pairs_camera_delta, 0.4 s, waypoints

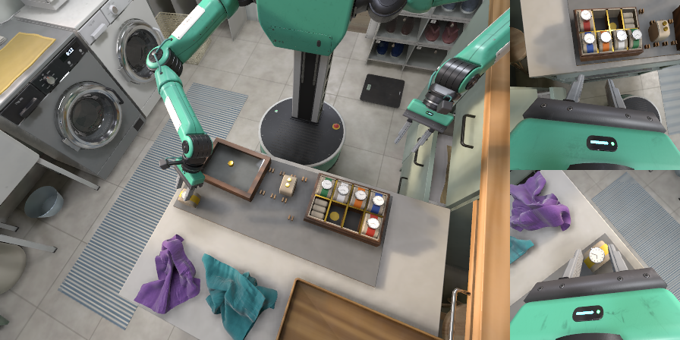R -254 76 868, -39 71 59, -62 -67 40, 50. L 462 -80 749, -26 78 57, -77 -53 36, 43. Camera 884, -12 -44 -89

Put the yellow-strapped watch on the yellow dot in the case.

R: position x=+2 y=+11 z=+23 rotation rx=-0.3 ry=+0.1 rz=+0.6 | L: position x=+0 y=+0 z=+0
